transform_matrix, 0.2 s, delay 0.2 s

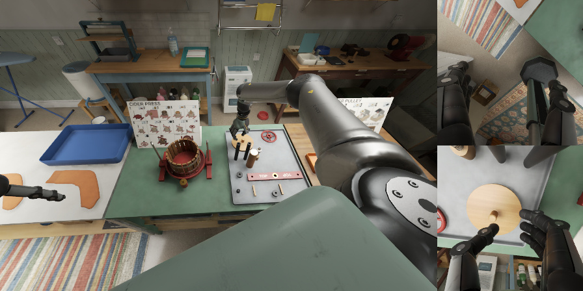R 640 -388 913, 0 0 -100, 13 99 0, 34, tips 0 -28 144, 23 24 146, 0 24 146, -23 24 146. L 406 384 1219, -6 19 -98, 24 -95 -20, 126, tips 0 76 145, 23 -74 147, 0 -74 147, -23 -74 147. Base. Head -24 52. Camera 139 -17 1594, 55 -26 -79, -41 -91 1
right matrix: -0.992 0.126 0.001 0.640 0.126 0.992 0.001 -0.388 -0.001 0.001 -1.000 0.913; gripper: 0.034; thumb: 0.000 -0.028 0.144; index: 0.023 0.024 0.146; middle: 0.000 0.024 0.146; ring: -0.023 0.024 0.146
left matrix: 0.970 0.237 -0.060 0.406 0.244 -0.950 0.193 0.384 -0.011 -0.202 -0.979 1.219; gripper: 0.126; thumb: 0.000 0.076 0.145; index: 0.023 -0.074 0.147; middle: 0.000 -0.074 0.147; ring: -0.023 -0.074 0.147
base: 0.000 0.000 0.000
head: -0.418 0.907

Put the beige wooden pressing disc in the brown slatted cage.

right matrix: -0.992 0.123 0.003 0.643 0.123 0.992 0.002 -0.435 -0.003 0.002 -1.000 0.889; thumb: 0.000 -0.027 0.144; index: 0.023 0.025 0.146; middle: 0.000 0.025 0.146; ring: -0.023 0.025 0.146
left matrix: 0.970 0.237 -0.061 0.406 0.244 -0.950 0.195 0.385 -0.011 -0.204 -0.979 1.219
